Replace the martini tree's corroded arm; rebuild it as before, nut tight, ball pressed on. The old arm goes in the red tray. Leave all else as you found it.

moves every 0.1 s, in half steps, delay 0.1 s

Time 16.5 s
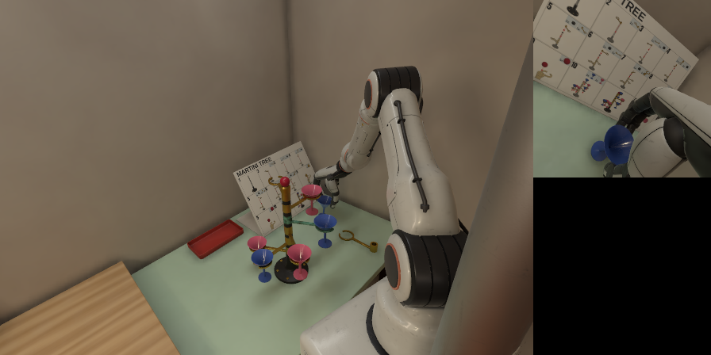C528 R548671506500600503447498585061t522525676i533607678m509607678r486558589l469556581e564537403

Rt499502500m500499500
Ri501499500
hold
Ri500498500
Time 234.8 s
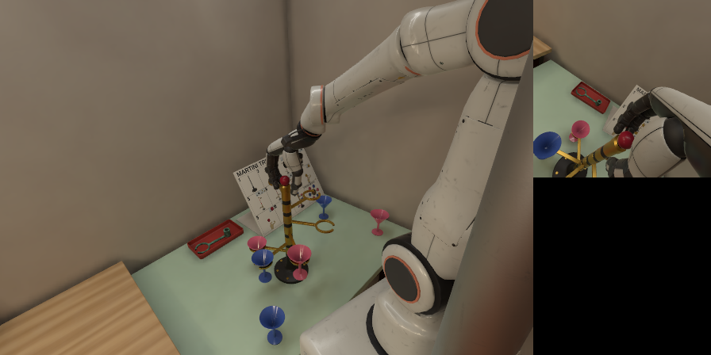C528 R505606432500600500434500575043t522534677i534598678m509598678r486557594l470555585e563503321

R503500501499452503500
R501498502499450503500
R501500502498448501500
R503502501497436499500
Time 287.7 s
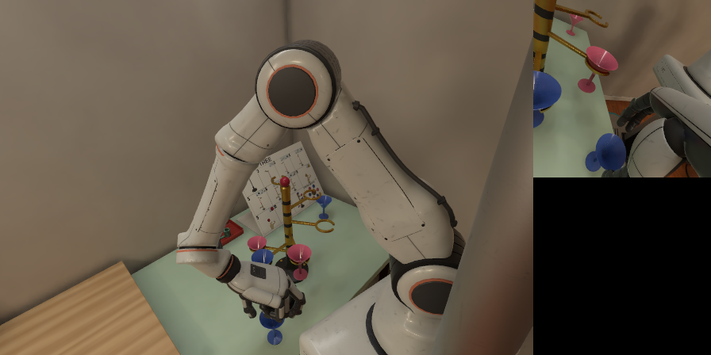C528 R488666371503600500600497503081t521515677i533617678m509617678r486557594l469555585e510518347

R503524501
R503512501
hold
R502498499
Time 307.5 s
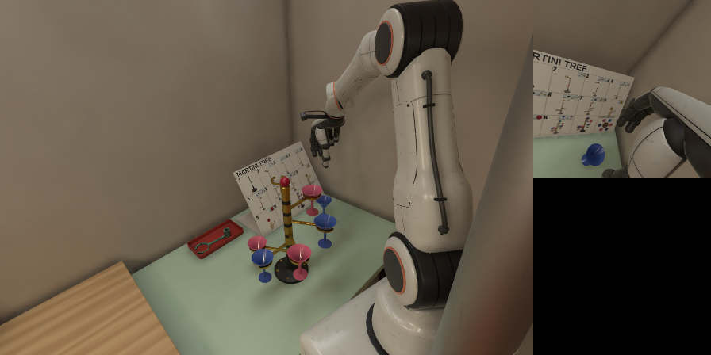C528 R542617497500600499485501599080t521516677i534617678m509617678r486558593l470556585e557510369

R511598522504476500500
R510600520503478501500
R510604520504476503500
R508600521504476503500
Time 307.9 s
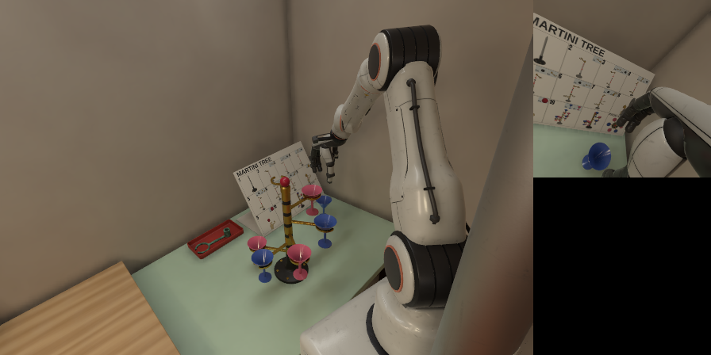C528 R544638503500600500466500594080t521516677i534617678m509617678r486558593l470556585e559518384

R509598518503476501500
R506594517503476501500
R506574513503482501500
R504552507501488502500
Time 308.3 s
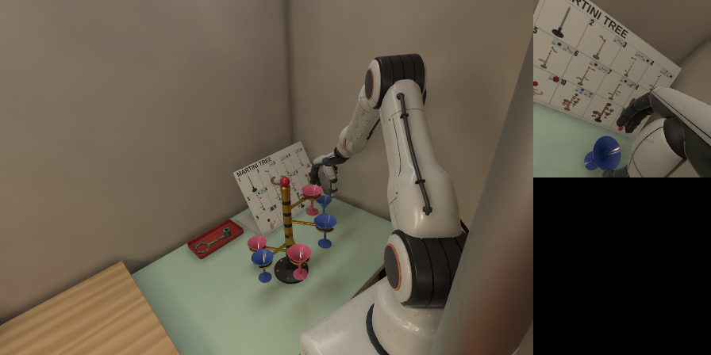C528 R546659508499600501450499586080t521516677i534617678m509617678r486558593l470556585e562531398

R499526503
hold
R498498496503500501500
R500498496
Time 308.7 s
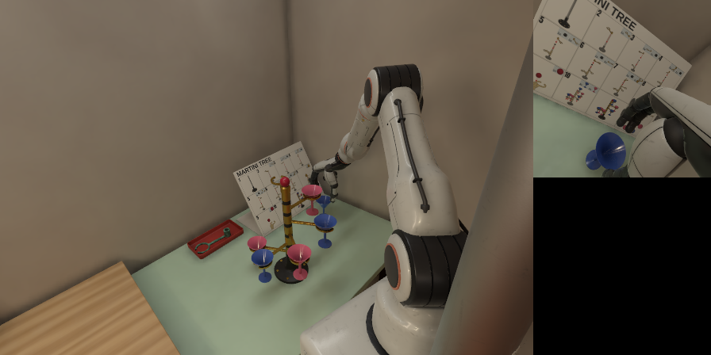C528 R546664509498600501447498584080t521516677i534617678m509617678r486558593l470556585e564536402

hold
R499500498
R499516498
R501530497
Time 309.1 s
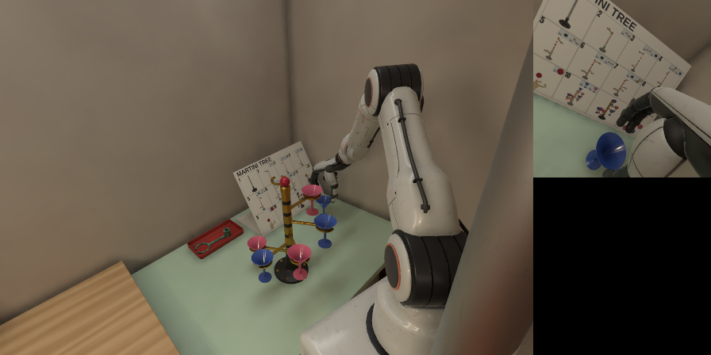C528 R546664509498600502446497584080t521516677i534617678m509617678r486558593l470556585e564536402

R501532497
R501522497
R500512496
hold
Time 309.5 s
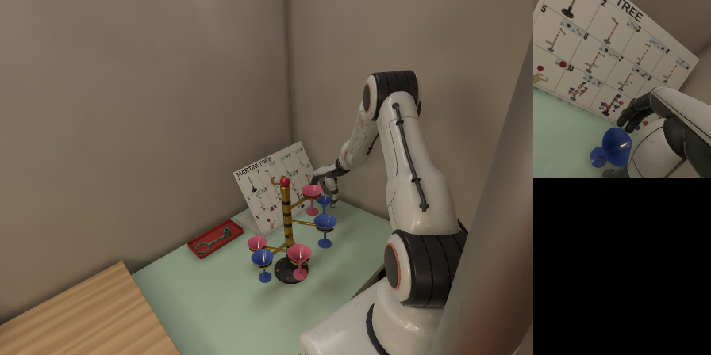C528 R546671509498600501446498584080t521516677i534617678m509617678r486558593l470556585e564540405

hold
hold
R499498498
hold
R497498499
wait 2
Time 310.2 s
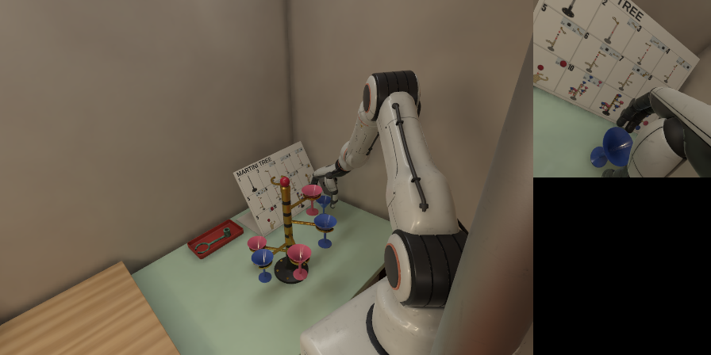C528 R546671509498600502446498584080t521516677i534617678m509617678r486558593l470556585e564540405

hold
Rt500506500i500495500m500494500
Ri500489500
Rt500506500m500494500
Rt500504500i500495500m500494500
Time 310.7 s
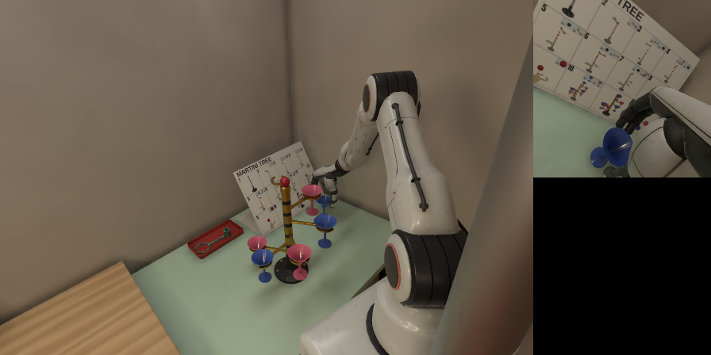C528 R546671509498600502446498584069t521521677i534610678m509612678r486558593l470556585e564540405

Rt500504500i500498500
Rt500499500
Rt500501500i500497499m500500499r500500499l500500499
Rr500500498l500500498
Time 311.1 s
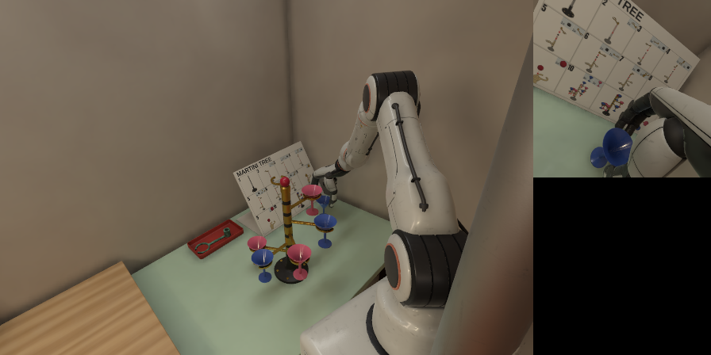C528 R546671509498600502446498584064t521522677i534607678m509607678r486558593l470556585e564540405

R501488497t500503500i500497500m500499500r500500497l500500497
R501472497m500499500
R496450496r499500498
R488432490l501500499
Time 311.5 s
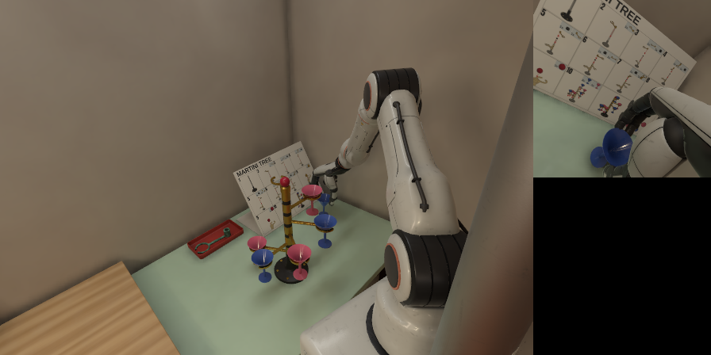C528 R546667509498600502446497584063t521522677i534605678m509607678r486558591l469556582e564538404

R473422482500498500500
R454424469500496500500
R441428462499494498500
R438430459497494499500
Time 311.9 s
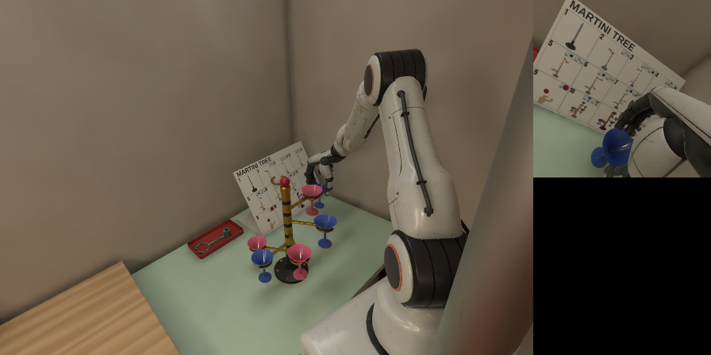C528 R539651504498600503445497584062t521522677i534605678m509607678r486557590l470556581e561529396

R438430459498494501500
R437428458498494501500
R437428458498494501500
R437428458
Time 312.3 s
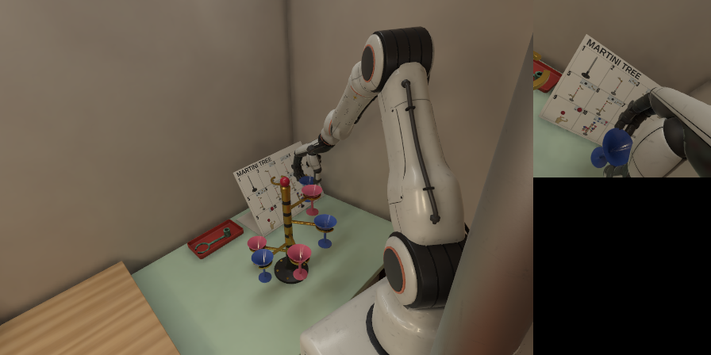C528 R526636495498600503442497581062t521522677i534605678m509607678r486557590l470556581e556519384

R435428459498494501500
R437430458497494499500
R438428459497494499500
R438428459498494501500
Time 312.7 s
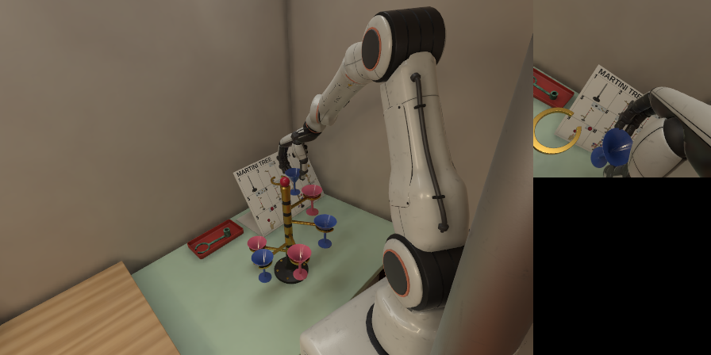C528 R512621486499600502439498579062t521522677i534605678m509607678r486557590l470556581e553512372

R438428459498494501500
R438430459498494501500
R447440466
R460452473498496501500
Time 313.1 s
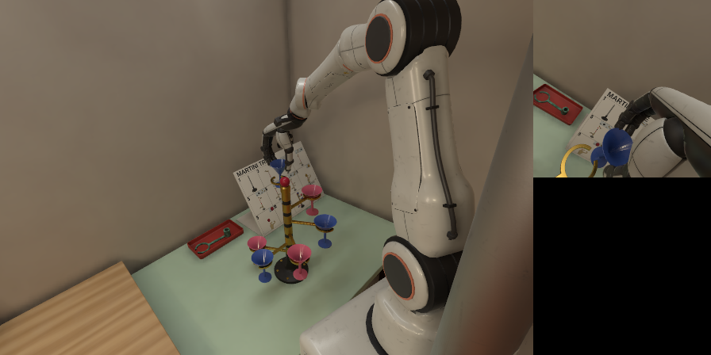C528 R499606477499600502436498577062t521522677i534605678m509607678r486557590l470556581e551507362

R479472484
R492488493
hold
hold
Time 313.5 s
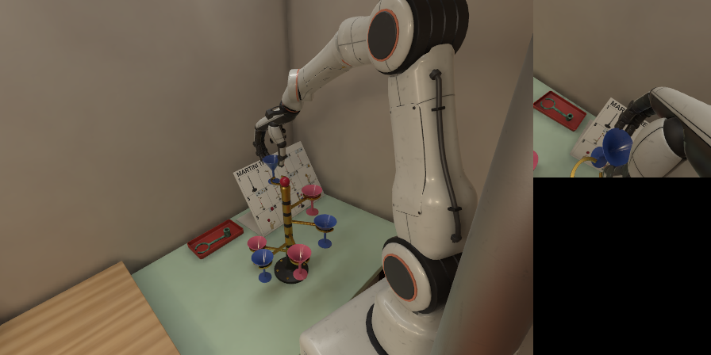C528 R495601474499600501435498576062t521522677i534605678m509607678r486557590l470556581e551506358

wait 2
R502498499
R504498498
R504498498
hold
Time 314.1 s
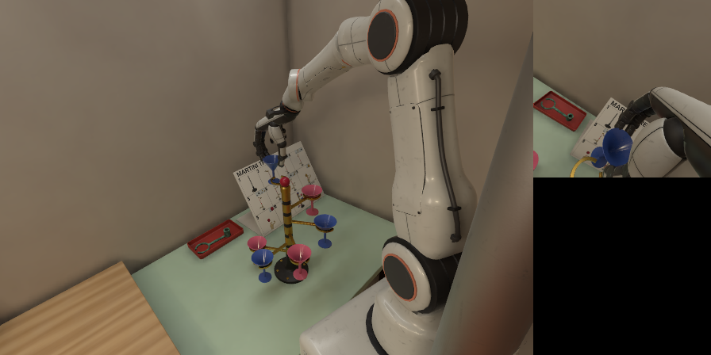C528 R495602474499600501435498576062t521522677i534605678m509607678r486557590l470556581e551506358

hold
R513500487499500498500
R523500473496500497500
R522504458
R514510451
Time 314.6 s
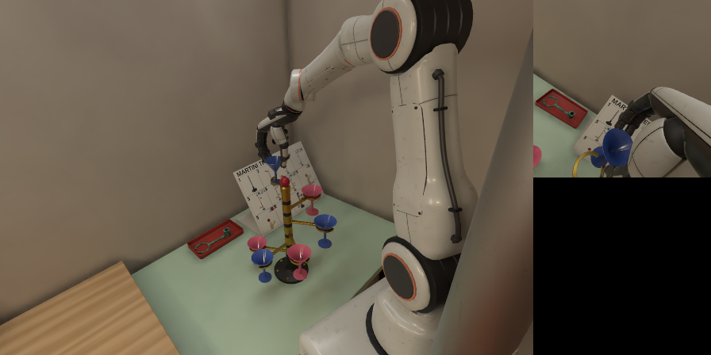C528 R497602472500600500435500576062t521522677i534605678m509607678r486557590l470556581e552505356

R507520454
R504526467
R503530483
R502530495
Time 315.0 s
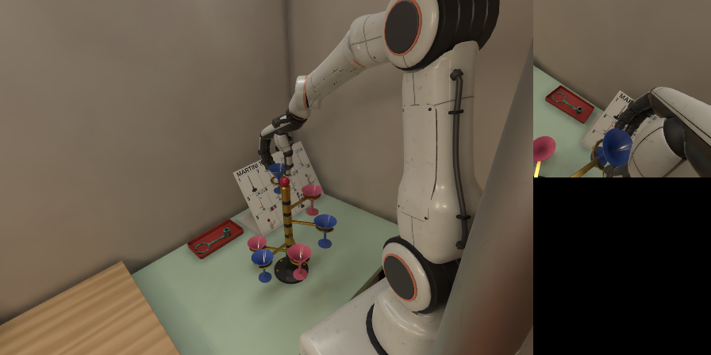C528 R499606463500600500435500576062t521522677i534605678m509607678r486557590l470556581e553504350

R502524499
R502518499
hold
hold
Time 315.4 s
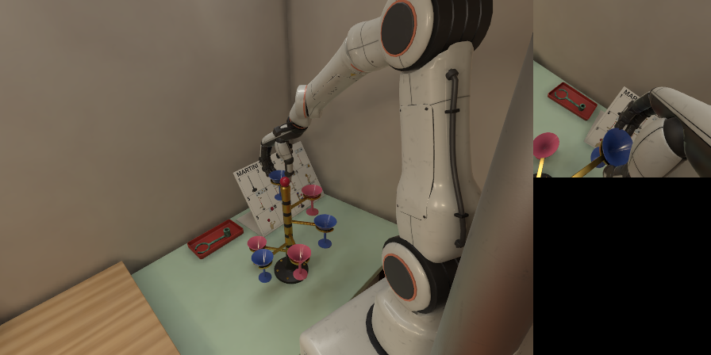C528 R499612463500600499435501576062t521522677i534605678m509607678r486557590l470556581e553504352

R501498497t501504500i499497500m500498500
hold
Rt501502500i500498500
Rt500499500i501500500m500501500
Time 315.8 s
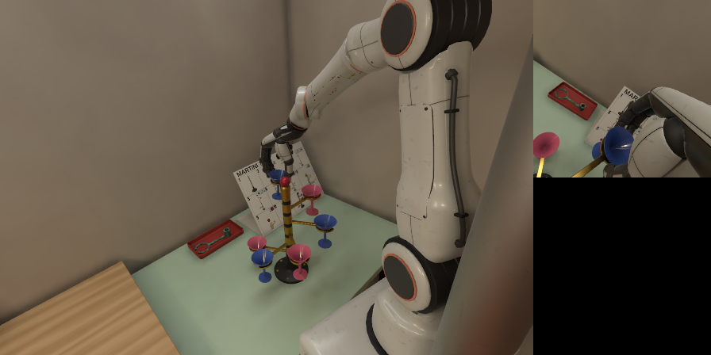C528 R499612462500600499435500576059t522524677i534603679m508605678r486557590l470556581e553504352

Ri501502500m500502500
R502498499t499497500i500503500m500503500
Rt500497500i500503500m500503500
Rt500496500i500503500m500503500
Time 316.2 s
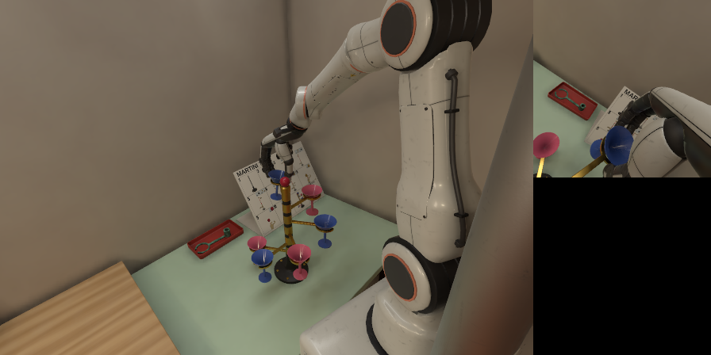C528 R499612462500600499435500576062t522523677i534605679m509607678r486557590l470556581e553504352

Rt500494500i500507500m500506500r500500501l500500501
Rt500493500i500511500m500508500r500500502l500500502
Rt500496500r500500503
Rr500500503l501500502
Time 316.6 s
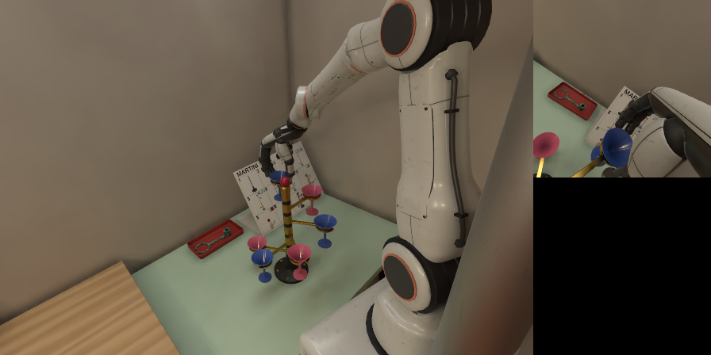C528 R499612462500600499435500576075t521517677i534613679m509613678r486557591l469556582e553504352

Ri499501499
hold
R501494497l500500501
R503474496t500501500
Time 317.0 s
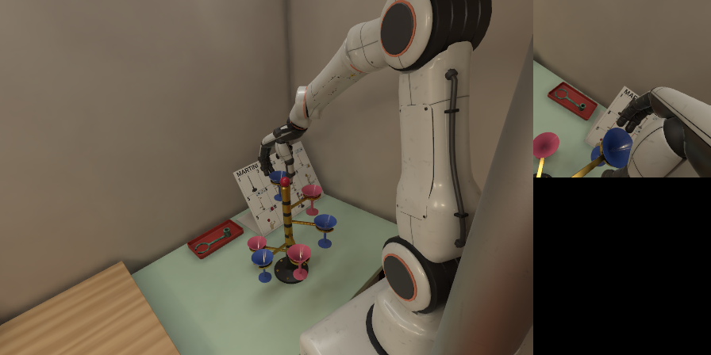C528 R499612462500600499435500576081t521515677i533617678m509617678r486557593l470556584e553504352

R504448494
R513426476
R521414456
R528416439
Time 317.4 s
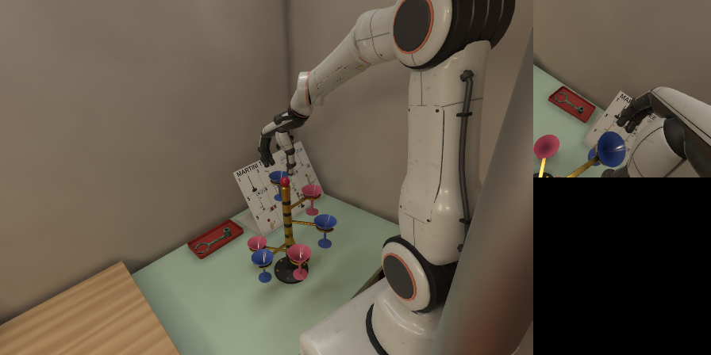C528 R501600459500600500435500576080t521516677i533617678m509617678r486557594l469556585e555503346

R531420431
R533424430
R533422430
R533424430
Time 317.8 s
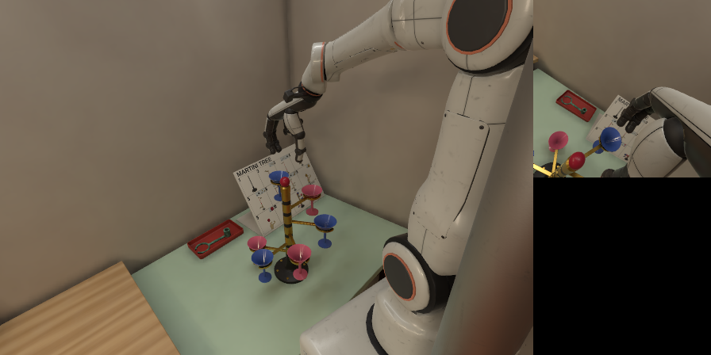C528 R508583445499600501435499576080t521516677i533617678m509617678r486557594l469556585e560502327

R532426433
R524442446
R517460463
R509480482
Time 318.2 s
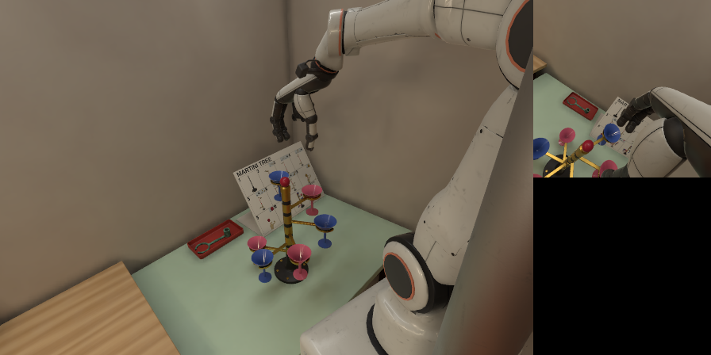C528 R514569432499600501435499576080t521516677i533617678m509617678r486557594l469556585e564505310

hold
hold
hold
hold
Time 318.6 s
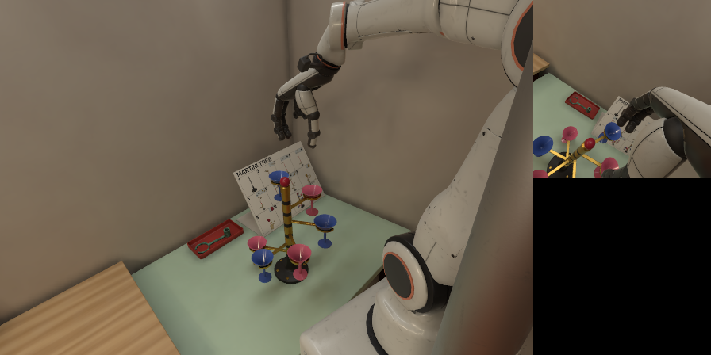C528 R515567430500600500435500576080t521516677i533617678m509617678r486557594l469556585e564505309

hold
hold
hold
hold
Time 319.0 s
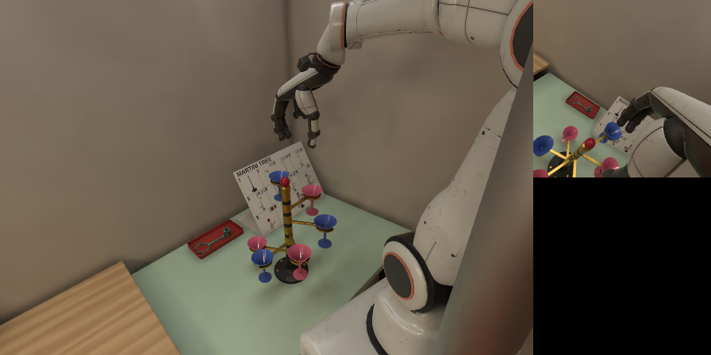C528 R515567430500600499435500576080t521516677i533617678m509617678r486557594l469556585e564505309

hold
hold
hold
hold
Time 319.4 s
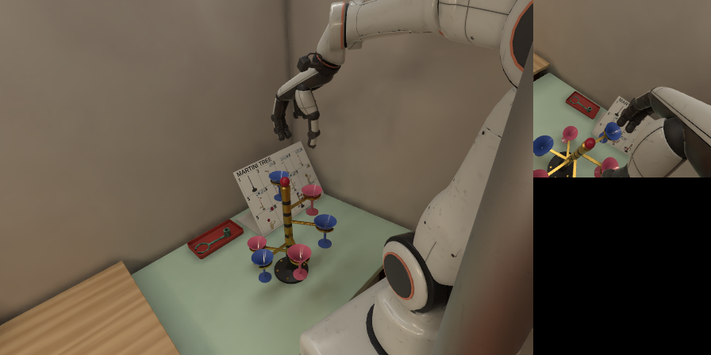C528 R515567430500600499435500576080t521516677i533617678m509617678r486557594l469556585e564505309

done
